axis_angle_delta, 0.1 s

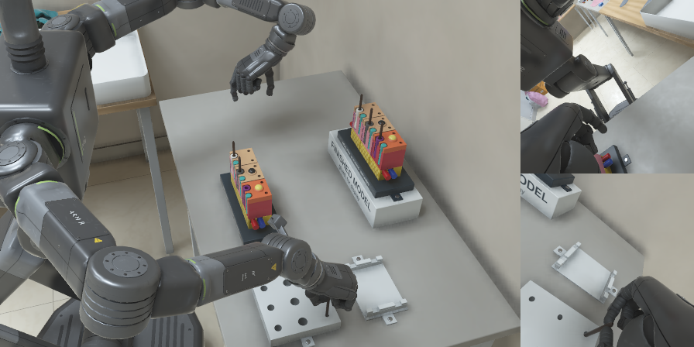R 557 -311 78, -1 0 -100, 98 21 -1, 0, tips 17 36 105, 19 53 107, 6 43 72, -10 40 64, -21 39 58. L 439 229 204, -1 -1 -100, 98 19 -1, 49, tips 15 -3 124, 15 -90 125, 6 -44 74, -10 -41 66, -21 -39 59. Base. Camera 381 -965 1037, 5 73 -68, 100 -7 -1

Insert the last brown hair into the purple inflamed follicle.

right position: -0.4 0.8 4.6; rotation: 0.69 0.12 -0.71 0.7; thumb: 0.1 0.6 -0.2; index: 0.1 -0.5 -0.2; middle: 0.0 0.0 -0.3; ring: 0.0 0.0 -0.3; little: 0.1 0.1 -0.3
left position: 0.0 0.0 0.0; gripper: 4.9; thumb: 0.0 0.0 0.0; index: 0.0 0.0 0.0; middle: 0.0 0.0 0.0; ring: 0.0 0.0 -0.1; little: 0.0 0.0 0.0
base: 0.0 0.0 0.0
